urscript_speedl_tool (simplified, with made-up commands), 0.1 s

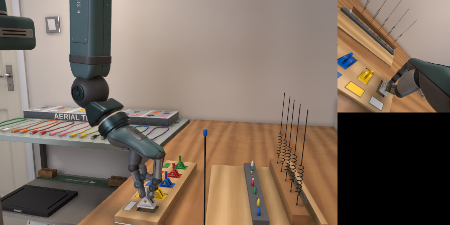R -46 282 620, 3 99 -11, 92 -7 -39, 0, tips 15 36 124, 17 52 126, 6 43 67. Base. Camera 342, 0 19 98, 100 1 0

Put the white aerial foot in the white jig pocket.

speedl(in_tool([0.004, -0.004, 0.019, 0.00, 0.00, 0.00]), a=5)
rq_move(255)
set_thumb([0.000, 0.000, 0.000])
set_index([0.000, 0.000, 0.000])
set_middle([0.000, 0.000, 0.000])
set_base([0.000, 0.000, 0.00])
